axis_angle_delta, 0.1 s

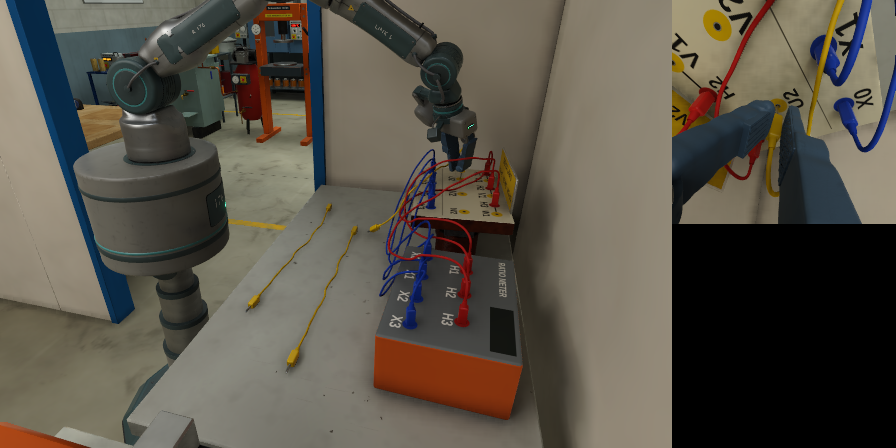R 774 -60 187, 28 23 -93, -55 84 4, 11. Base. Camera 503 -1032 532, -2 89 -46, 100 1 -2

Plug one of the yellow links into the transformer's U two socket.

position: 0.0 0.0 -0.5; rotation: 0.11 -0.99 0.03 0.5; gripper: 0.0
base: 0.0 0.0 0.0
